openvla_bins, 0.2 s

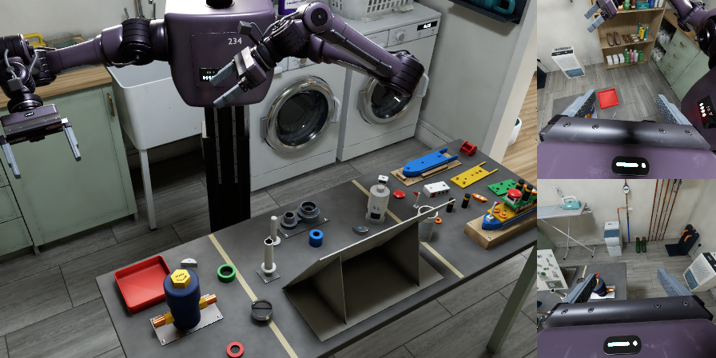R -460 -33 1052, 43 87 -25, -86 31 -41, 110. L -122 -211 1216, -81 55 22, -17 -58 79, 110. Base. Camera 1107, 1 -78 -62

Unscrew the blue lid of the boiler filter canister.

128 128 128 128 128 128 255 128 128 128 128 128 128 255 137 89 128
